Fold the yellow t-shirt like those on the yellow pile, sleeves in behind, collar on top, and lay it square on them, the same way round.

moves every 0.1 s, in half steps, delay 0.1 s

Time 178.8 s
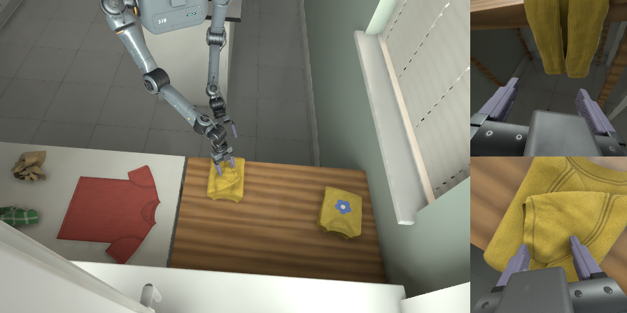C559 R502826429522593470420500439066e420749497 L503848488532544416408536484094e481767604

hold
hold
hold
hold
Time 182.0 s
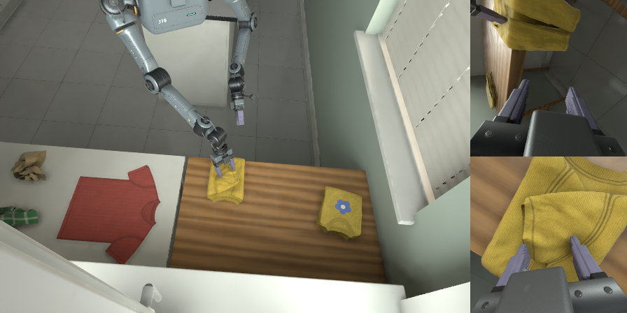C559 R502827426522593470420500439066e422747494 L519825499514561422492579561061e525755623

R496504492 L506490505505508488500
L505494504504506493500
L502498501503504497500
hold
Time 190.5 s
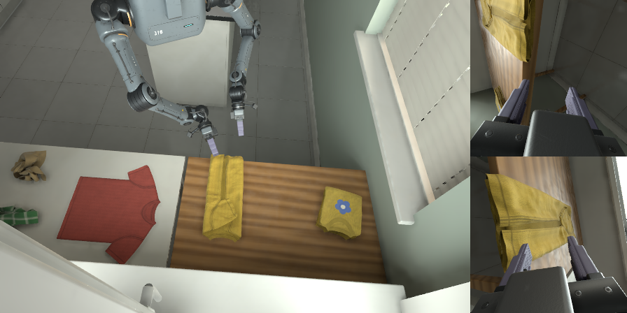C559 R489813445538538416497409458060e415731454 L520823483514564424504576565061e528753603

B469517500
B483510500
hold
hold
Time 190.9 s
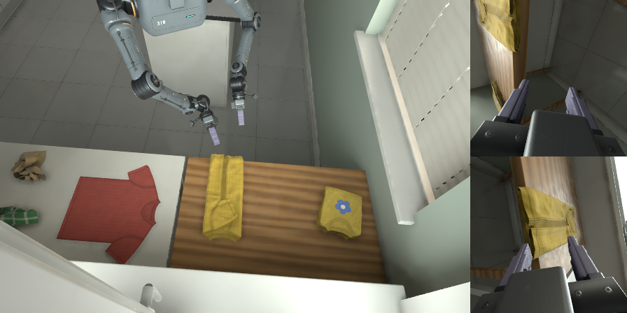C559 R489813459538538416497409458060e416731471 L521823497513564424504576565061e529753619

hold
hold
hold
hold
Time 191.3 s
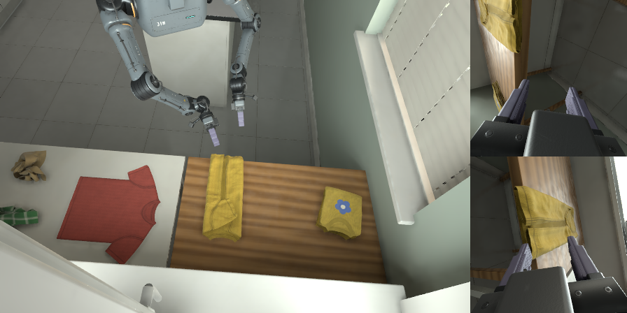C559 R489813457538538416497409458060e416731470 L520823495513564424504576565061e529753619

hold
R500504500 L499502492
R500510500 L498504480497500500500
R500516500 L497506466494500501500
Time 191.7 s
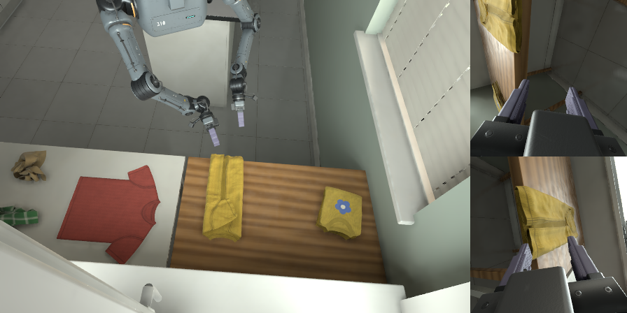C559 R489814457538538416497409458060e416731470 L520823494514563424504576564061e529754618

R500520500 L496508458494500501500
R500524500 L495508449492500501500
R501526498 L495510447492500501500
R498526499 L496510445492500501500
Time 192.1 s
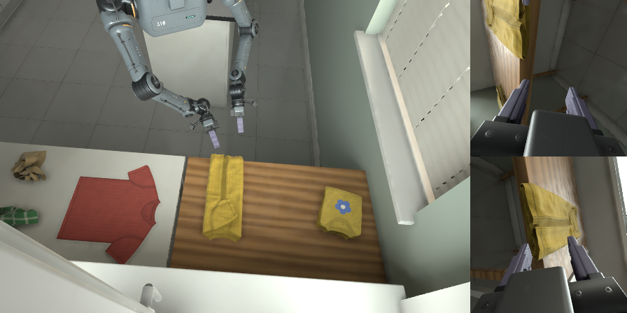C559 R489818457538538416497409458060e416735473 L519825484513559420503580560061e526758612

R500524497 L496508445490500500500
R500522497 L495508447490500500500
R500520497 L495508449492500501500
R500518497 L497506453492500501500
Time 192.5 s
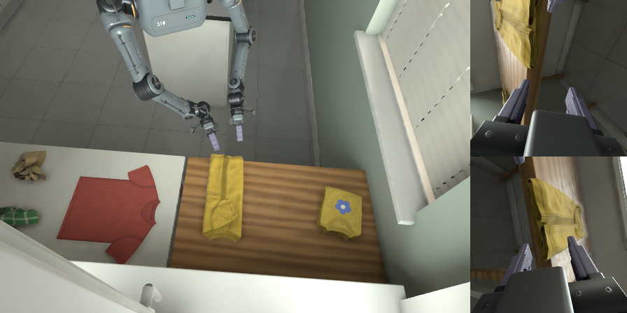C559 R489824457538538416497409458060e415738476 L518827472513553416503584554061e522762602

R500516497 L498506455492500501500
R501514496 L497506456492500501500
R501514496 L494504457489500501500
R499510494 L496504461490500500500
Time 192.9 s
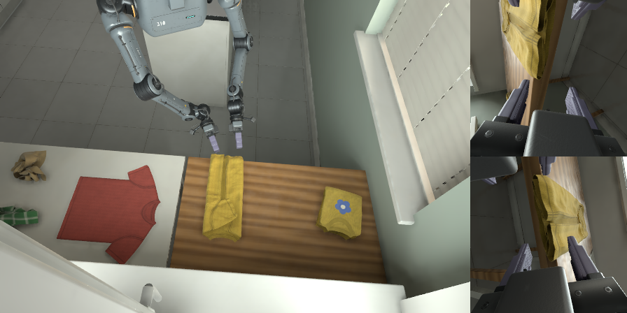C559 R489827456538538416497409458060e415741478 L518828462513548413503588548061e519765593

R499508494 L498504462492500501500
R500506487 L499502463493500502500
R500506482 L498500465494500501500
R497506479 L497500466
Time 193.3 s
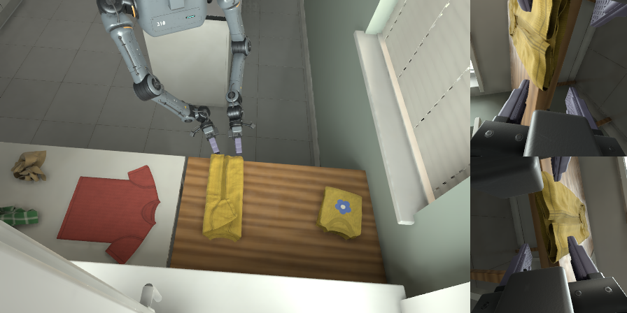C559 R489829454538538416497409458060e414742479 L517829454512542410502590543061e516766585

R496504476 L498502470
R499500476 L500500472
R499498479 L499500473
R500500482 L499500476
